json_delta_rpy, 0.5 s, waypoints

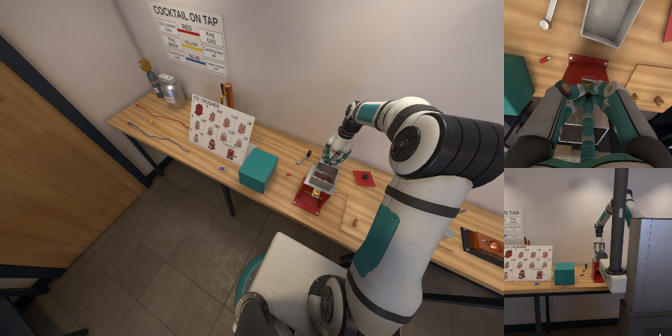R 594 138 197, -16 0 -99, -68 -72 11, 13, tips 0 -14 146, 15 -4 147, 9 12 147, -9 12 147, -12 -3 146. Base. Camera 3 222 840, 48 28 -83, 50 -87 0

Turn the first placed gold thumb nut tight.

{"arm": {"position": {"x": -0.3, "y": 0.0, "z": 7.8}, "rotation": {"roll": -3.6, "pitch": -0.3, "yaw": -19.6}, "grip": 0.07, "thumb": {"thumb_x": 0.0, "thumb_y": -0.4, "thumb_z": 0.1}, "index": {"index_x": -2.0, "index_y": -0.5, "index_z": -1.1}, "middle": {"middle_x": -0.7, "middle_y": -1.1, "middle_z": -0.6}, "ring": {"ring_x": 0.1, "ring_y": -1.5, "ring_z": -0.8}, "little": {"little_x": -4.6, "little_y": -4.1, "little_z": 3.0}}}
